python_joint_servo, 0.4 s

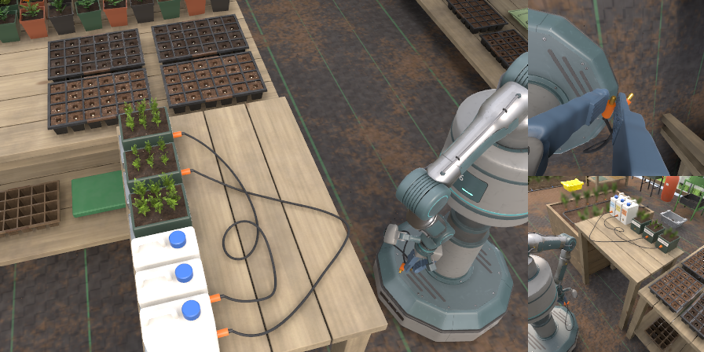R joints -6 112 104 10 -44 126, 236 -10 355, 13 -11 -98, 77 -61 17, 13. Torso joints 191. Base. Camera 1178 537 1973, -34 -56 -76, -86 52 0
arm.servo_j([-0.099, 1.963, 1.807, 0.176, -0.763, 2.206])
arm.gripper.move(0.013)
torso.move(0.191)
base.move(0.000, 0.000, 0.000)

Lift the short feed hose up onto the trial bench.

arm.servo_j([-0.102, 1.913, 1.860, 0.177, -0.765, 2.208])
arm.gripper.move(0.000)
